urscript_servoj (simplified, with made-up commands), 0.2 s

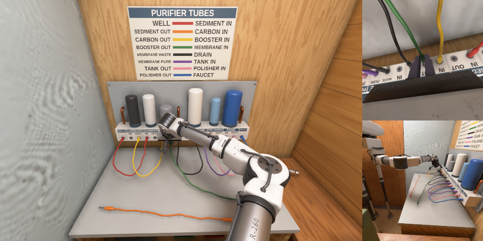R joints 41 95 -88 93 67 -70 55, 910 55 148, 58 2 -82, -2 100 0, 12. Torso joints 659. Base. Head 0 28. Camera 261 0 619, 88 0 -47, 0 -100 0
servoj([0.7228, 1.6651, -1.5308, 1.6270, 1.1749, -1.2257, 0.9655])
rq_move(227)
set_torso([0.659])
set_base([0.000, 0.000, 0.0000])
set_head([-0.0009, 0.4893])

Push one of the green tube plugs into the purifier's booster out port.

servoj([0.6967, 1.6622, -1.5349, 1.5824, 1.1621, -1.2222, 0.9547])
rq_move(254)
set_head([0.0010, 0.4903])
